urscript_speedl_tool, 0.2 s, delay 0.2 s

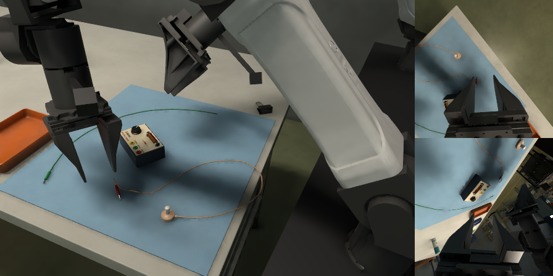R -53 292 522, -73 61 -31, -15 -58 -80, 40. L -147 322 333, 11 97 -22, -84 -3 -54, 40. Camera 420, 2 61 79, 100 -3 0

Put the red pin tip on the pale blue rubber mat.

speedl(in_tool([0.000, 0.000, 0.000, 0.00, 0.00, 0.00]), a=5) # right
rq_move(120) # right
speedl(in_tool([0.003, 0.001, -0.001, -0.01, 0.01, 0.00]), a=5) # left
rq_move(119) # left
